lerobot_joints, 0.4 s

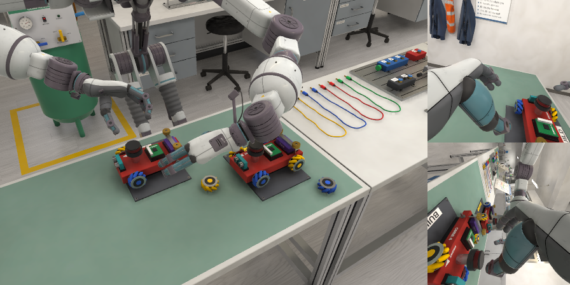R joints 71 96 -76 141 -44 -5 56, 519 -259 174, 81 10 -57, 2 98 20, 86, tips 21 5 153, 34 111 155, 9 112 154. L joints 98 16 -83 66 -44 57 152, 730 -199 152, -59 -42 -69, -40 89 -20, 87, tips 21 -4 153, 34 -112 154, 9 -111 155. Torso joints 453. Base. Camera 1369 -455 780, -67 38 -64, 50 86 -1
{"right_j1.pos": 71.2, "right_j2.pos": 95.6, "right_j3.pos": -75.9, "right_j4.pos": 141.3, "right_j5.pos": -43.6, "right_j6.pos": -5.3, "right_j7.pos": 55.8, "right_grip.pos": 72, "right_thumb_x.pos": 21.5, "right_thumb_y.pos": 4.7, "right_thumb_z.pos": 153.1, "right_index_x.pos": 34.0, "right_index_y.pos": 110.6, "right_index_z.pos": 154.6, "right_middle_x.pos": 8.7, "right_middle_y.pos": 111.9, "right_middle_z.pos": 154.4, "left_j1.pos": 98.0, "left_j2.pos": 16.3, "left_j3.pos": -82.6, "left_j4.pos": 66.1, "left_j5.pos": -44.0, "left_j6.pos": 56.7, "left_j7.pos": 151.5, "left_grip.pos": 73, "left_thumb_x.pos": 21.1, "left_thumb_y.pos": -4.3, "left_thumb_z.pos": 153.0, "left_index_x.pos": 34.0, "left_index_y.pos": -111.5, "left_index_z.pos": 154.5, "left_middle_x.pos": 8.9, "left_middle_y.pos": -111.3, "left_middle_z.pos": 154.5, "t1.pos": 453.3, "forward.pos": 0.0, "left.pos": 0.0, "turn_left.pos": 0.0}

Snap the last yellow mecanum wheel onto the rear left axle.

{"right_j1.pos": 48.6, "right_j2.pos": 93.8, "right_j3.pos": -51.0, "right_j4.pos": 141.3, "right_j5.pos": -12.9, "right_j6.pos": -7.5, "right_j7.pos": 27.9, "right_grip.pos": 73, "right_thumb_x.pos": 21.5, "right_thumb_y.pos": 4.4, "right_thumb_z.pos": 153.1, "right_index_x.pos": 33.9, "right_index_y.pos": 110.9, "right_index_z.pos": 154.6, "right_middle_x.pos": 9.5, "right_middle_y.pos": 111.8, "right_middle_z.pos": 154.5, "left_j1.pos": 98.5, "left_j2.pos": 18.5, "left_j3.pos": -82.8, "left_j4.pos": 68.3, "left_j5.pos": -44.2, "left_j6.pos": 54.4, "left_j7.pos": 153.9, "left_grip.pos": 73, "left_thumb_x.pos": 20.9, "left_thumb_y.pos": -4.9, "left_thumb_z.pos": 153.0, "left_index_x.pos": 34.0, "left_index_y.pos": -111.3, "left_index_z.pos": 154.5, "left_middle_x.pos": 8.6, "left_middle_y.pos": -111.0, "left_middle_z.pos": 154.5, "t1.pos": 453.2, "forward.pos": -0.1, "left.pos": 0.1, "turn_left.pos": 0.0}
